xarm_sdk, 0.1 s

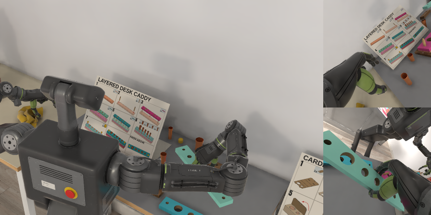R 378 -367 144, 5 16 -99, -73 68 7, 51, tips 16 14 125, 24 80 125, 6 80 125, -10 42 56, -22 42 51. L 442 402 183, 26 -24 -94, -77 54 -35, 70, tips 15 -5 124, 24 -89 125, 6 -90 125, -10 -40 66, -21 -39 59. Base. Camera -853 -616 1300, 78 28 -57, 36 -93 4
right.set_servo_cartesian([378.3, -367.1, 144.0, 175.7, 8.7, -133.3])
right.set_gripper_position(453)
right.move_thumb(15.6, 13.6, 124.5)
right.move_index(23.9, 79.7, 125.4)
right.move_middle(5.9, 79.8, 125.5)
right.move_ring(-10.4, 42.3, 55.9)
right.move_little(-22.1, 41.6, 50.7)
left.set_servo_cartesian([442.3, 401.9, 182.8, -159.5, -2.4, -126.1])
left.set_gripper_position(616)
left.move_thumb(15.0, -4.6, 124.4)
left.move_index(23.9, -88.8, 125.3)
left.move_middle(5.8, -89.6, 125.3)
left.move_ring(-9.7, -40.1, 66.3)
left.move_little(-21.2, -39.5, 59.2)
base.move(0.0, 0.0, 0.0)

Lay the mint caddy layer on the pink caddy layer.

right.set_servo_cartesian([388.9, -341.6, 145.7, 175.7, 8.9, -145.8])
right.set_gripper_position(325)
right.move_thumb(17.8, 44.3, 117.5)
right.move_index(22.7, 65.2, 123.3)
right.move_middle(6.0, 64.5, 122.1)
right.move_ring(-10.6, 42.5, 55.7)
right.move_little(-21.5, 41.7, 51.0)
left.set_servo_cartesian([442.3, 402.0, 182.7, -159.5, -2.4, -126.1])
left.set_gripper_position(621)
left.move_thumb(15.1, -3.9, 124.4)
left.move_index(23.7, -88.4, 125.3)
left.move_middle(5.8, -89.7, 125.3)
left.move_ring(-9.8, -40.8, 66.0)
left.move_little(-20.9, -39.5, 59.3)
base.move(-0.2, -0.1, 0.0)
